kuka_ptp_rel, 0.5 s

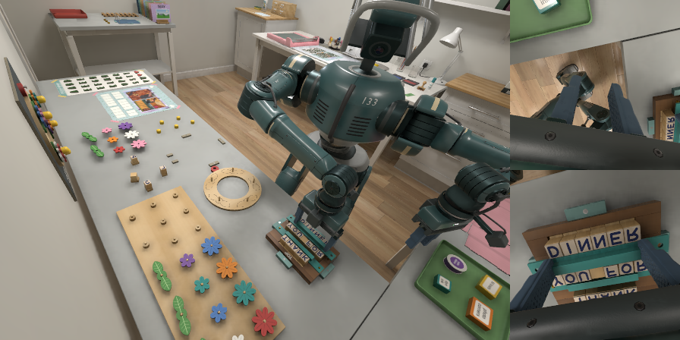R joints 97 -5 -104 77 -80 79 94, 426 100 52, -1 -1 -100, 25 97 -1, 99. L joints 109 82 -100 128 97 -95 96, 332 331 128, 1 1 -100, 76 -65 0, 34. Torso joints 312. Base. Camera 864 122 598, -66 -35 -66, -57 82 13

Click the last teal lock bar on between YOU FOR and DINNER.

R: PTP_REL {A1 -0.09, A2 0.32, A3 0.14, A4 0.33, A5 -0.22, A6 -0.56, A7 0.09}
R: GRIP(89.9)
L: PTP_REL {A1 -0.03, A2 -0.05, A3 -0.01, A4 -0.09, A5 0.00, A6 0.01, A7 -0.04}
